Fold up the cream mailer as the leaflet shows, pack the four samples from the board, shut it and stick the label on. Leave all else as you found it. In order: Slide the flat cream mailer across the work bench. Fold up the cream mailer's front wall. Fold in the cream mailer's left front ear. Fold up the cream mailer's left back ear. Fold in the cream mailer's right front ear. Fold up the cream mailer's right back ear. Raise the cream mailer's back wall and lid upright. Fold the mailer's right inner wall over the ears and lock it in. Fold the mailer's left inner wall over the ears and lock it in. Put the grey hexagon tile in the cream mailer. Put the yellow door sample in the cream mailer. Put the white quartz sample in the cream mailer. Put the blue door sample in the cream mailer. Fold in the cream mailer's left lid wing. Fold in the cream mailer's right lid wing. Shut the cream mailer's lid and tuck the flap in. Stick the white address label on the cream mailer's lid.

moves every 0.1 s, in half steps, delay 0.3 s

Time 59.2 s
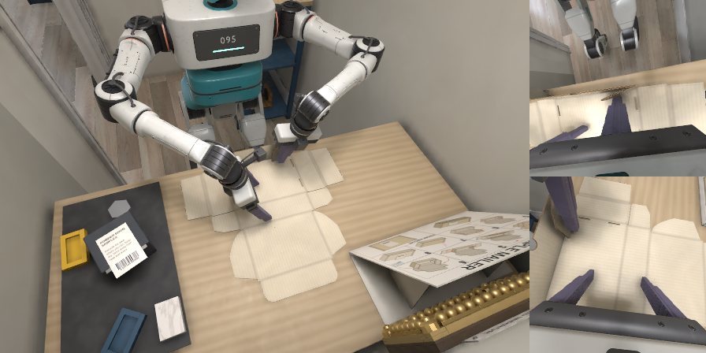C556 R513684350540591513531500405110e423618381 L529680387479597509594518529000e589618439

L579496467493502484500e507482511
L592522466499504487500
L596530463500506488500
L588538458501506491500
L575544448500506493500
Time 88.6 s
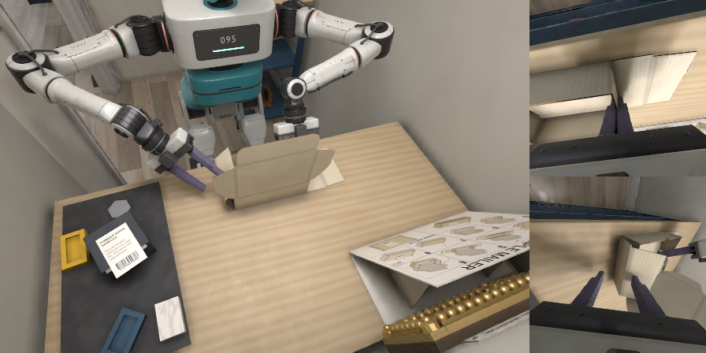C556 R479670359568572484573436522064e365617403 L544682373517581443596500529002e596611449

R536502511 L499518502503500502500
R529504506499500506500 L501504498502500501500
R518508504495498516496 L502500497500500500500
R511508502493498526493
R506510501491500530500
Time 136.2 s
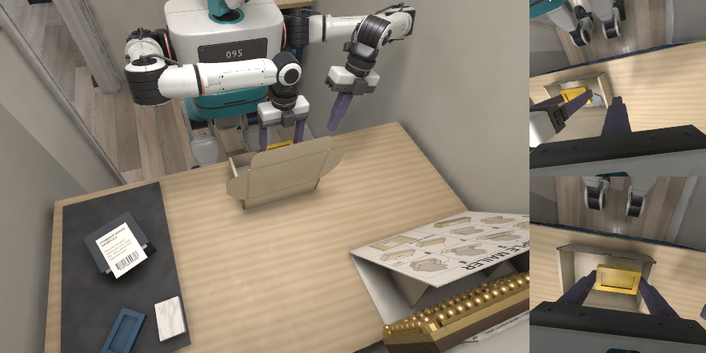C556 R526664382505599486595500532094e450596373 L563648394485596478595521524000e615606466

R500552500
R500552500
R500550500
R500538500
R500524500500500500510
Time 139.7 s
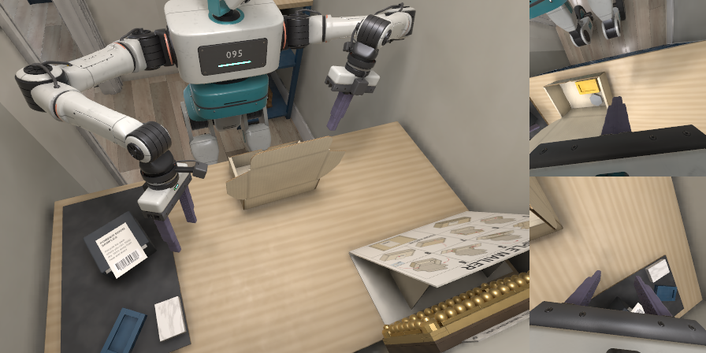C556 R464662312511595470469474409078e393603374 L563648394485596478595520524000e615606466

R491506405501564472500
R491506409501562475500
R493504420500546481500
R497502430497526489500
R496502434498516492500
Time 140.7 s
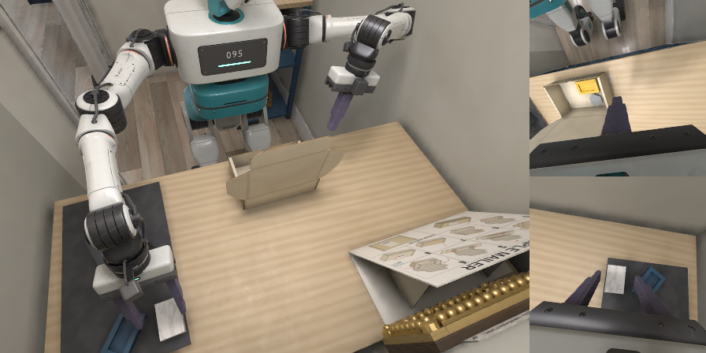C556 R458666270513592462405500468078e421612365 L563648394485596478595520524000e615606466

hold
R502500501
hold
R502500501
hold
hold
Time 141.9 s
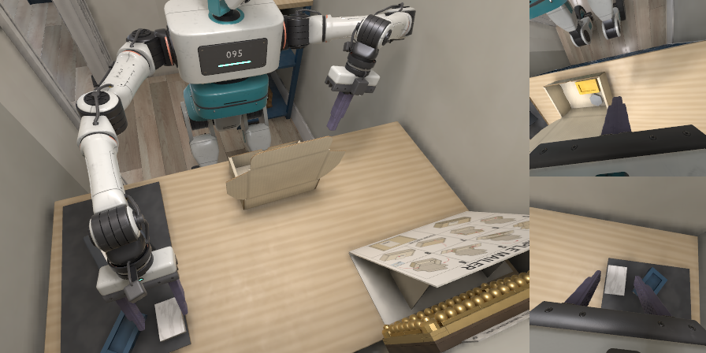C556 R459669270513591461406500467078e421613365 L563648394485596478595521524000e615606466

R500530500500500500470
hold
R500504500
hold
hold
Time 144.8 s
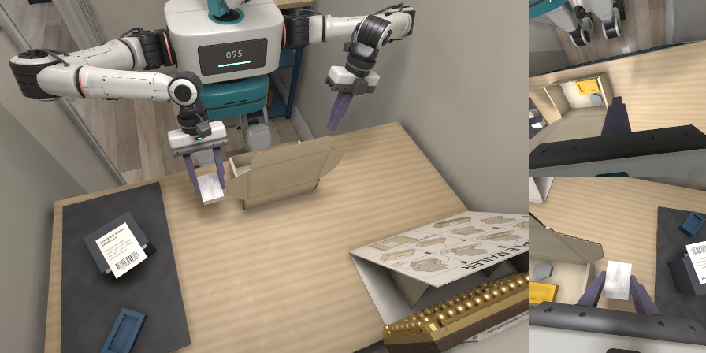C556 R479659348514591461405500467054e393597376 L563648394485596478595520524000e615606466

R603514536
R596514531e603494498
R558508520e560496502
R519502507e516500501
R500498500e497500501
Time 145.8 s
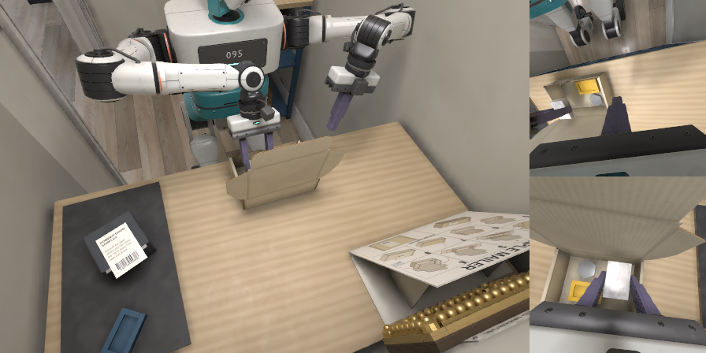C556 R510663362513591461405500467054e429592371 L563648394485596478595521524000e615606466

R501552498
R500550500
R500548500
R499538502
R500524500500500500510
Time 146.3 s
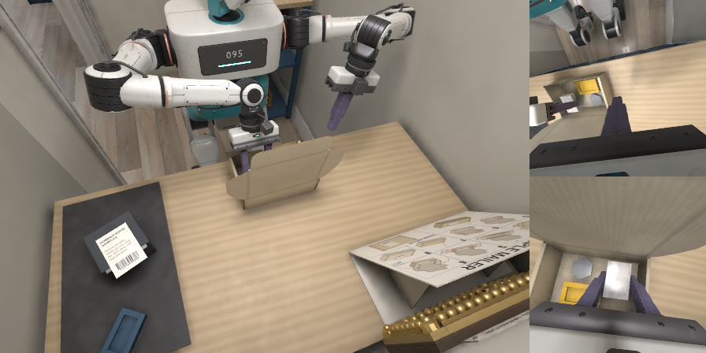C556 R511675362513591461405500467054e431597369 L563648394485596478595520524000e615606466

R500512500500500500509
hold
hold
hold
hold
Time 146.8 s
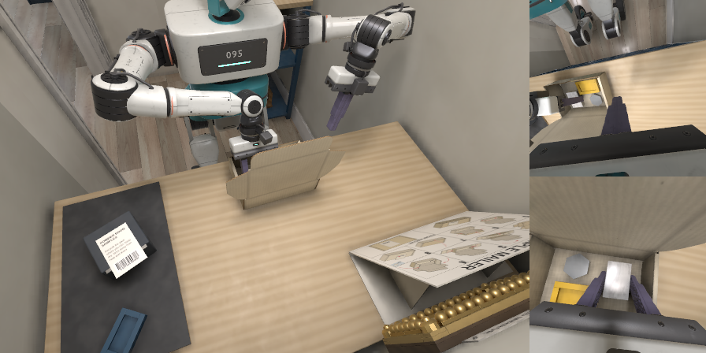C556 R511683362513591461405500467054e432602367 L563648394485596478595520524000e615606466

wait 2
R500496500
R500470500
R498440499e488466509
R485412498e470450514
R465400495
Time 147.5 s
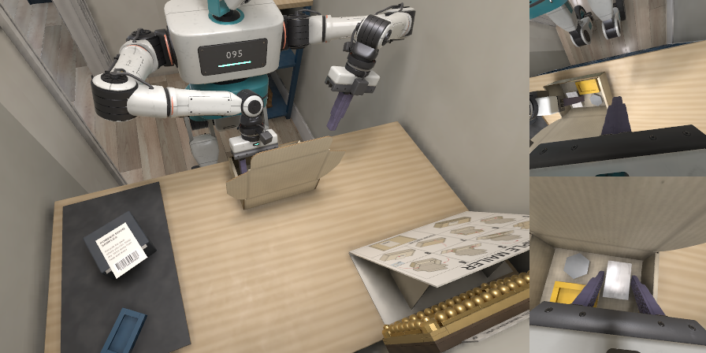C556 R511683362513591461405500467063e432602367 L563648394485596478595521524000e615606466

R431424483
R398456467500502500519
R382476455500508500500
R385484447499516502500
R400494426496522502500e422512522
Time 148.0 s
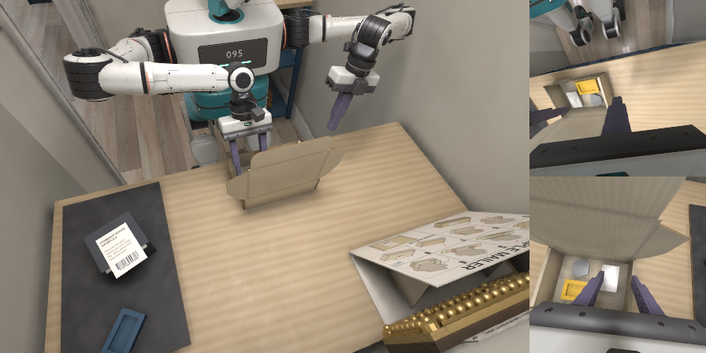C556 R502661360514591461405500467063e420592371 L563648394485596478595521524000e615606466

R419502403496522502500
R435508389496522502500
R443512384494522501500
R445512381492520502500
R445510381492520502500
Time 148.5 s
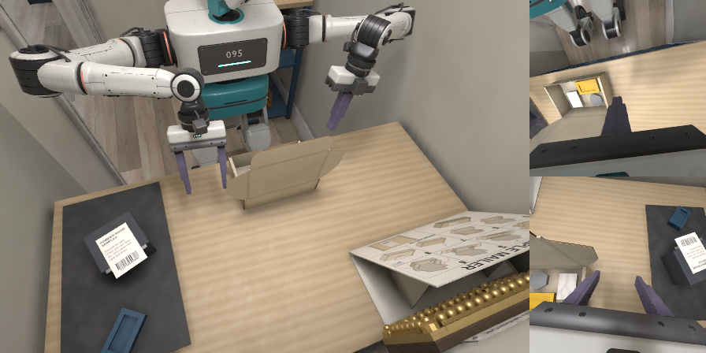C556 R474658342508590458402500481082e393596376 L563648394485596478595521524000e615606466

R445510381493520500500e510510492
R446510382493520500500
R448510380491520499500
R448512380491520499500
R448510380491520499500
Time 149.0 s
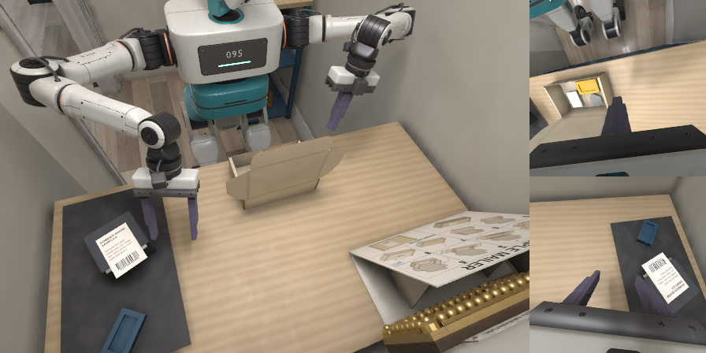C556 R457661309498588453400498501082e392601375 L563648394485596478595520524000e615606466

R450510384490520501500
R456508397491514499500
R463506408493508500500
R469504424494506501500
R487504457
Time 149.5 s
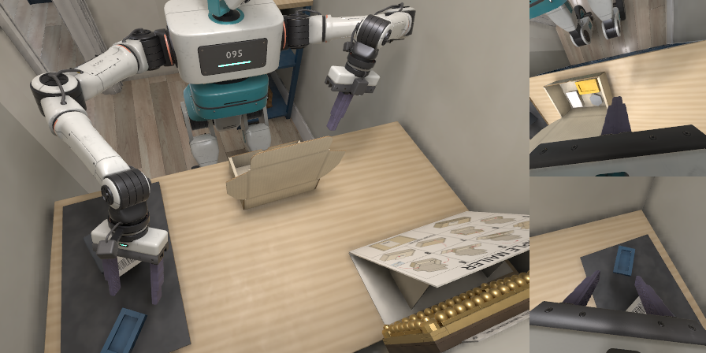C556 R441664277489586449402499520082e402606369 L563648394485596478595520524000e615606466

hold
hold
hold
hold
R501526498
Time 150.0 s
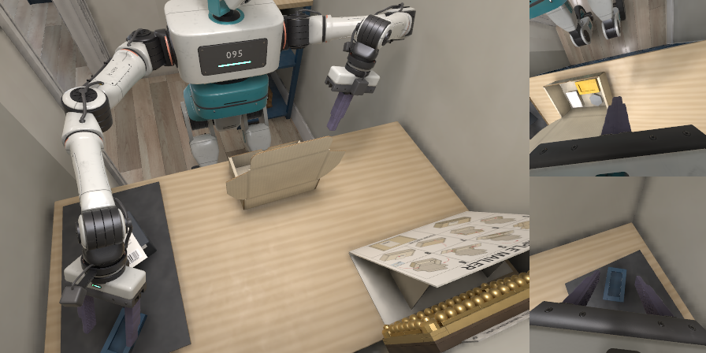C556 R434665262486584448403500525082e414611366 L563648394485596478595520524000e615606466

R501552498
R501564498500502500500
R501558498
R500544500
R500528500500500500469
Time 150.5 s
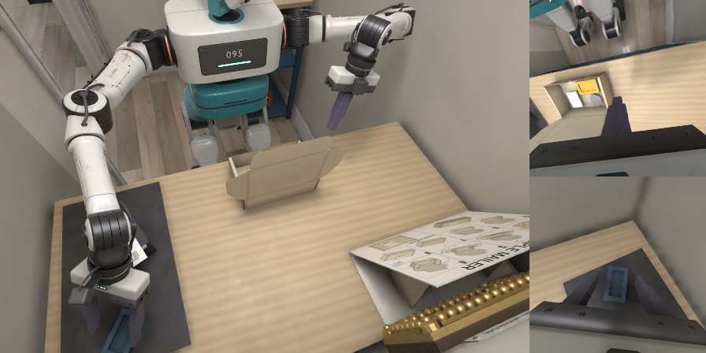C556 R435671261486584447403500525082e413614365 L563648394485596478595521524000e615606466

R500514500
hold
hold
hold
hold
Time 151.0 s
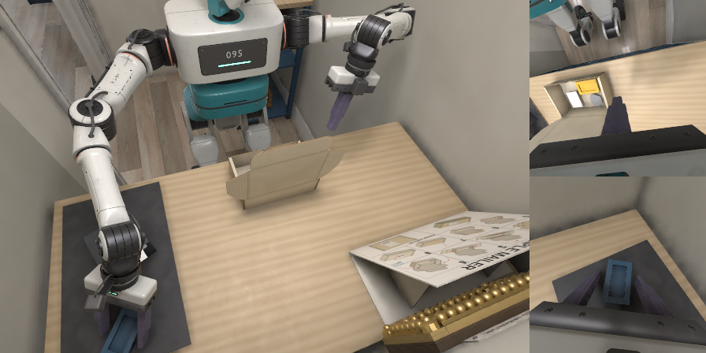C556 R435681261486584447403500526082e414618365 L563648394485596478595521524000e615606466

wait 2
R500496500500500500490
R500480500
R500458500
R501424506
R504400512
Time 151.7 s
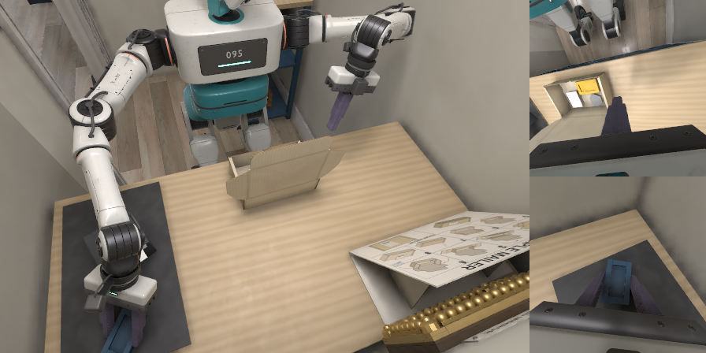C556 R435681261486584447403500526057e414618365 L563648394485596478595520524000e615606466

R512400533500496500500
R522418556501490498500e451442519
R531448578503486499500e436454526
R540476598503484499500
R545492606503484499500
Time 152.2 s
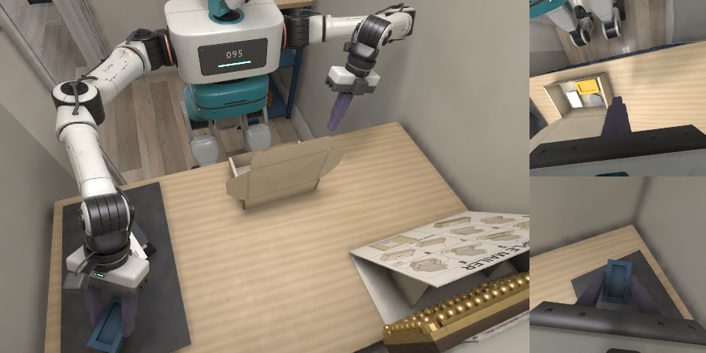C556 R437658266487584447403500523057e410608367 L563648394485596478595521524000e615606466

R545498608504484500500
R545498608504482500500
R547498607503482499500
R547498607503482499500
R545500608503482499500e481488516
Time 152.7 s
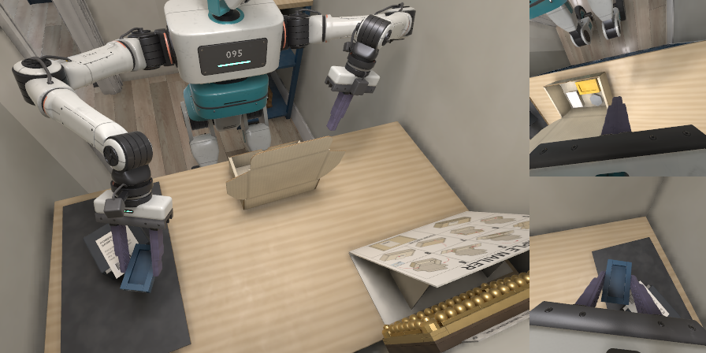C556 R449652293495584446400500508057e393600374 L563648394485596478595521524000e615606466

R545498608503482499500e486484515
R545498608503482499500
R547500607503482499500
R550500604502482501500
R562506597500482500500
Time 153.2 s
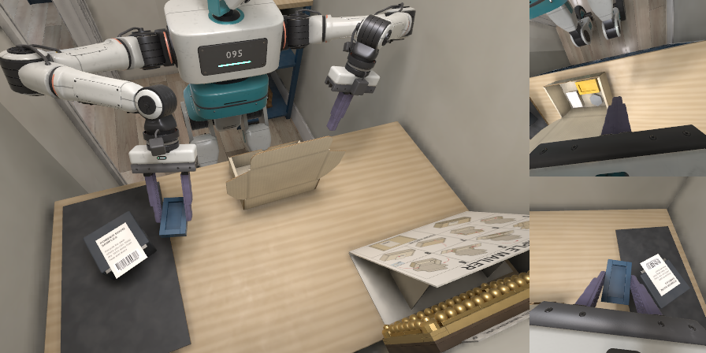C556 R461651323505584446400500491057e386598380 L563648394485596478595521524000e615606466

R574514589500482500500e550474484
R588524571500482500500e571476476
R599528557501484498500e589484471
R602532547501488498500e602490472
R602532545e613494478
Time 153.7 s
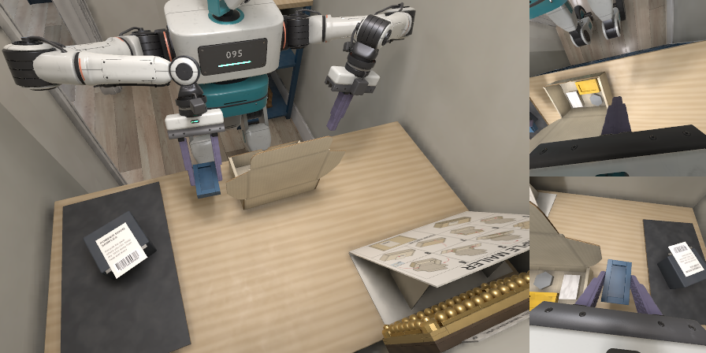C556 R478652349513584447403499475057e392593378 L563648394485596478595520524000e615606466

R601532542e617498486
R594530538e609504495
R556518523e564504500
R518506509
hold
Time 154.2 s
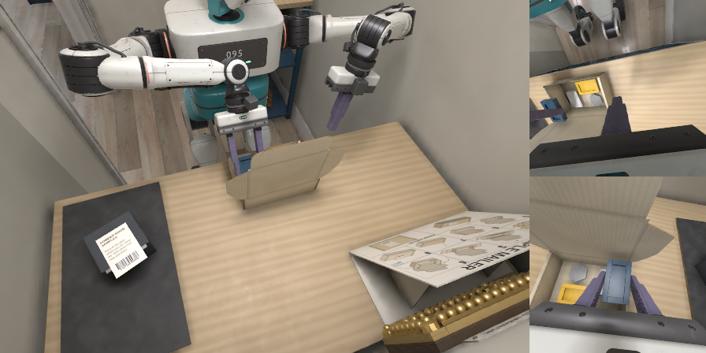C556 R506661361517584448405499468057e422590372 L563648394485596478595520524000e615606466

R498500499500498500500
hold
hold
hold
hold
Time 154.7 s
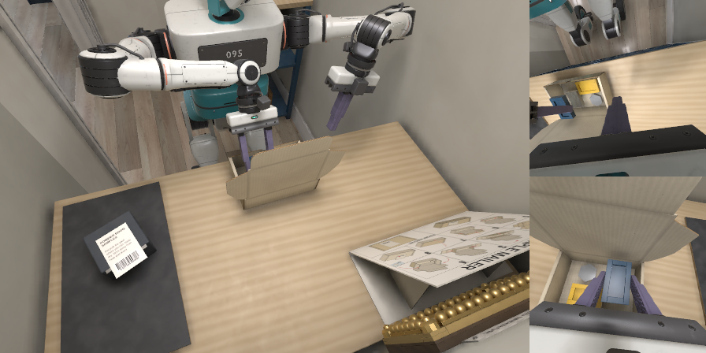C556 R511663363518584448406500467057e431590371 L563648394485596478595520524000e615606466

R498498499
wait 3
R499524497
R499550497
R498560499
R500554500
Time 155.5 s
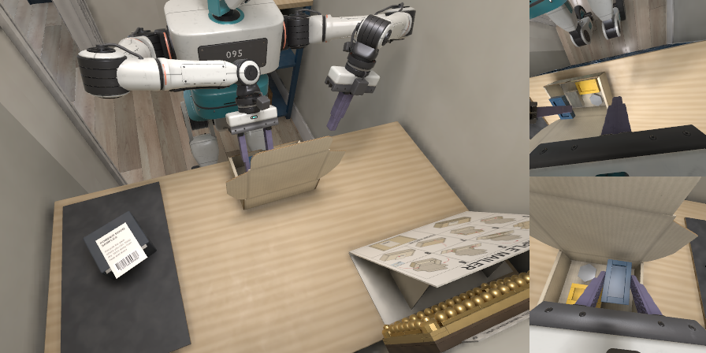C556 R511662363518584449406500467057e430590371 L563648394485596478595521524000e615606466

R500540500
R499526502500500500510
R499512502
hold
R500500500
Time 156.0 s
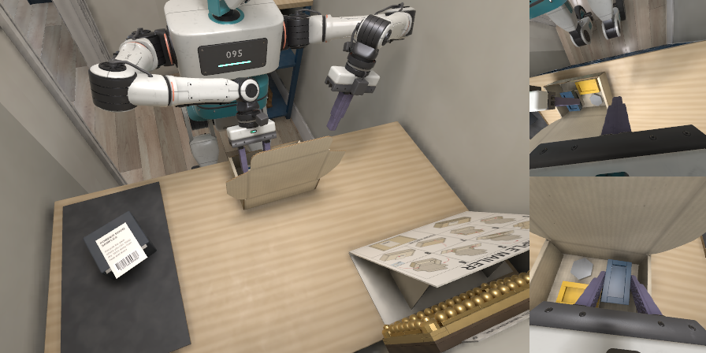C556 R511676363518584448405500467057e433597369 L563648394485596478595520524000e615606466

hold
hold
R500496500
R500472500
R500442500e490466513
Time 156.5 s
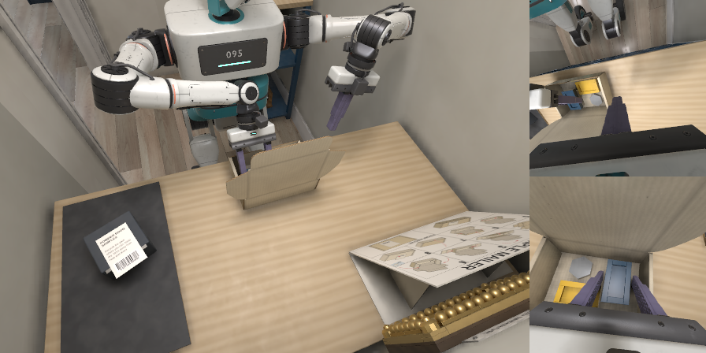C556 R511678363518584448405500467067e433598369 L563648394485596478595520524000e615606466

R500412504e483448520
R500396507502496501481
R501404506505478508500
R502420501509456515500
R504428498513444517500
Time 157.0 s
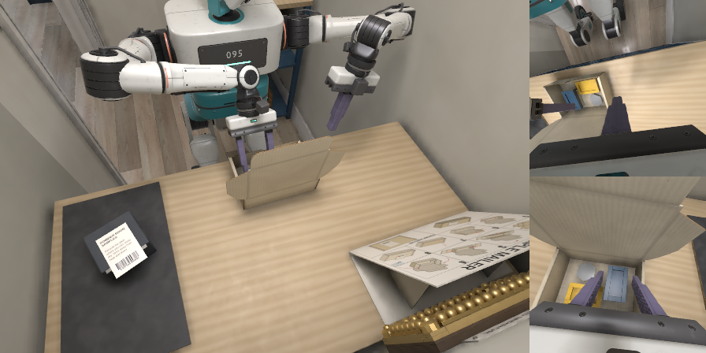C556 R511663363518584448406500467067e431591371 L563648394485596478595521524000e615606466

R505430496512438515500 L503502495
R504430498510436511500 L521514473502500508500
R504432498508436510500 L539526449502500515500
R507432497507434507500 L542522432502498520500
R507432497507434504500 L536508423502498520500
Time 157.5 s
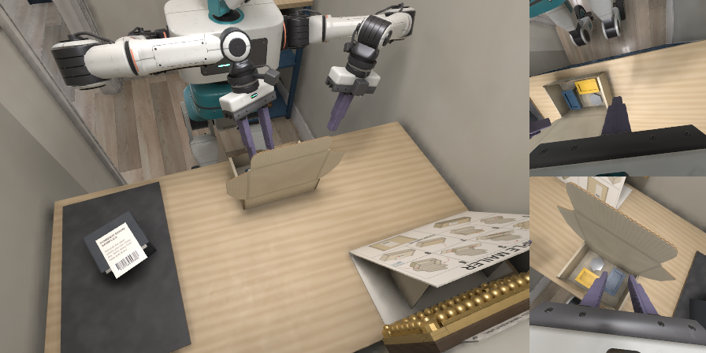C556 R511640364527591468431494428048e420587373 L563648393484596478595521524000e615606466

R505432496504436500500 L529494419500500519500
R509434494504436498500 L523488418501500517500e481492439
R518442483503434495500 L504486418503498518500e475492430
R527456468503436492500 L481486420502498520500e471494430
R541478445501450491500 L450492436502500520500
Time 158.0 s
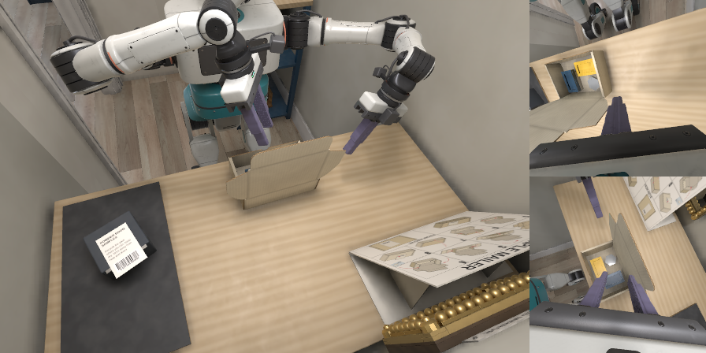C556 R513621363536593494486498401048e420589372 L573651373466592481589538526000e614610458

R550496435500468493500 L430496457501498517500
R532502456499484497500 L450500478500498512500
R510502485498496499500
hold
hold
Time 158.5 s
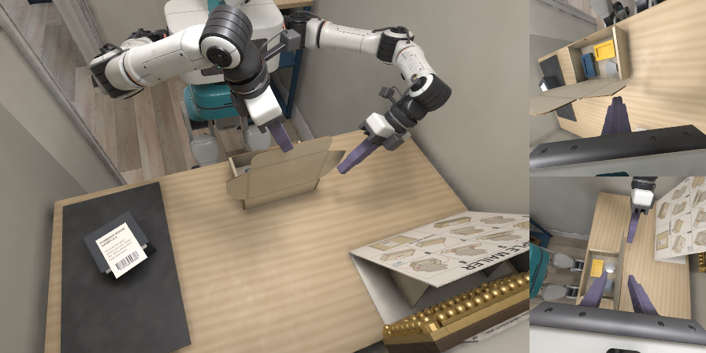C556 R522613351540591514532501405048e437590372 L563649356451585483581552528000e606609440

R501500498 L500500500
hold
R508516503
R522548507
R530570509500502500477
R530574512
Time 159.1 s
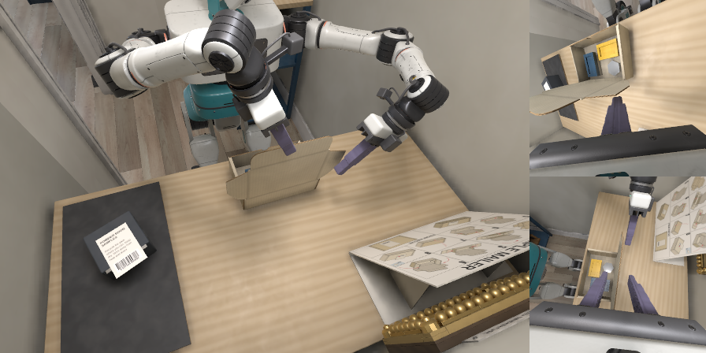C556 R523613350540591514532500405048e439590373 L562649356450585482580553528000e606610440

R531572515500500500500
R532572513
R524556510
R511526505
hold
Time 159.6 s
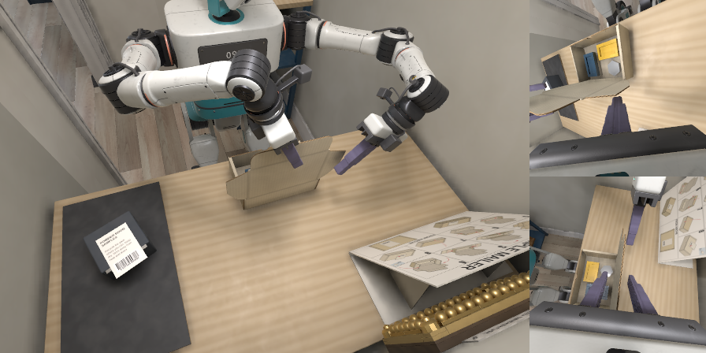C556 R530630353540591513532500405038e439599369 L562649356450585482580553528000e606610440

hold
R500498500500500500475
hold
hold
hold
hold
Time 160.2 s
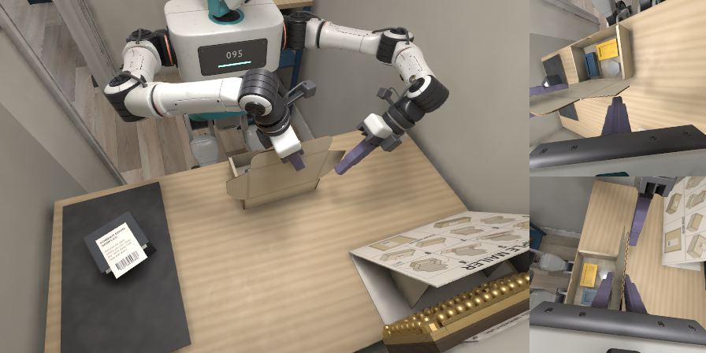C556 R533638354540591513532500405025e440603368 L562649356450585482580553528000e606610440

hold
L502500508
L506498525
L506498536495498504500
L500500542487496506500
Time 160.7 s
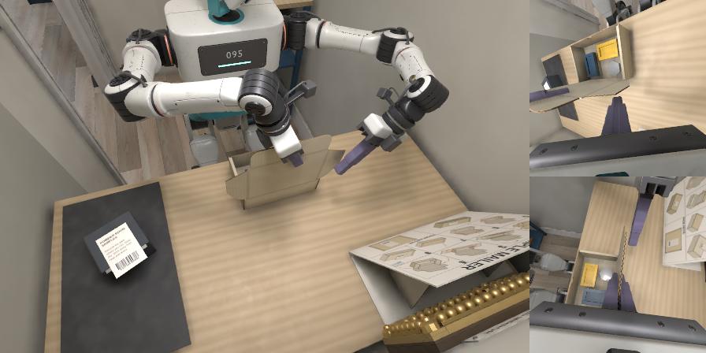C556 R533638354540591514532500405002e440603368 L562649356450585482580553528000e606610440

L492500540480490506500
L483500539475484506500
L473502535474482507500
L466502528473482509500
L460502520476484511500
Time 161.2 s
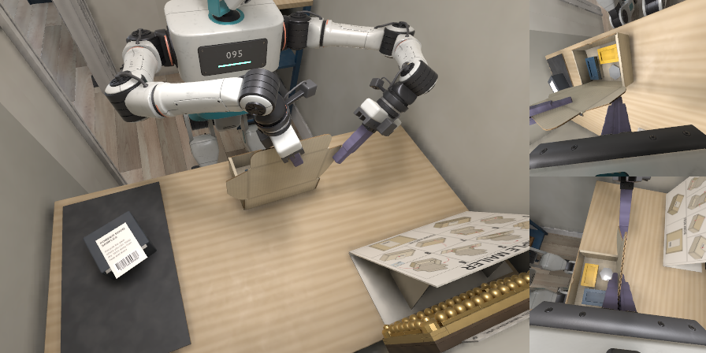C556 R533638355539591515534501406002e440603368 L562649365449580469576559526000e613613454

L453502511479486515500
R500500493 L452500501482490522500
L454500490485496531500
L461500483488500535500
L471500479489500533500
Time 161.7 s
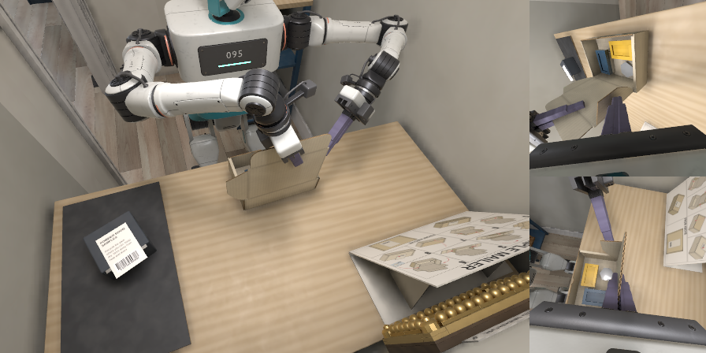C556 R533638355540591514533501406002e440603368 L552649371448563442565573522000e617619476

L477500476489498529500
L482500472490496524500
L487502471491496518500e501506484
L493502474494496510500e501500484
L496502481497496505500e500502486
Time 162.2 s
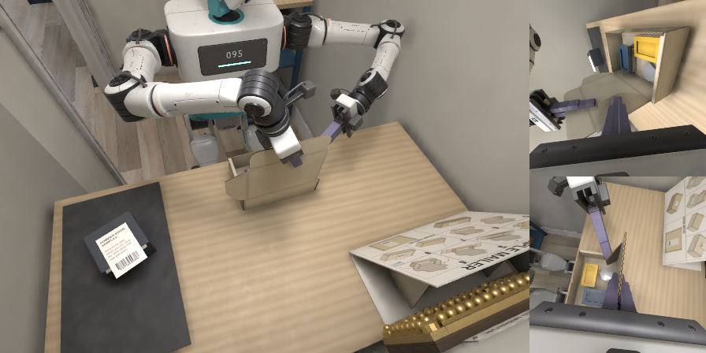C556 R533638354540591514532500405002e440603368 L544648366435539435540591514000e617624479

L502500489e500502493
Le499500497
hold
hold
R501500503500500500524
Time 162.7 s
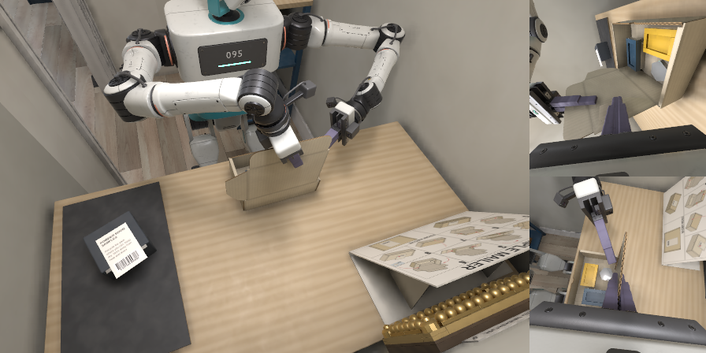C556 R533638354540591513532499405002e440603368 L542649361434531432532594511000e617625476

hold
L502500497
hold
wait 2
R495490497 L504494509501502494500
R487468490 L509484527508506484500
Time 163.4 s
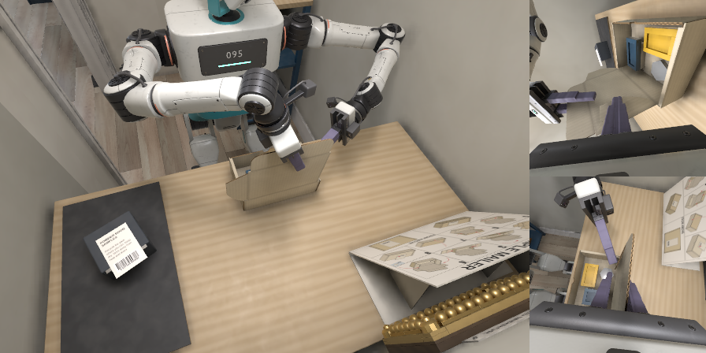C556 R533638354540591513532499405026e439603368 L542649361434531431532594511000e617625476

R476444485 L517480537512510477500
R469428485500500500500 L526480537515512476500
R464420487 L532480536517512477500
R462416488 L537480535517514477500
R454436479493484496474 L532472527522506488500
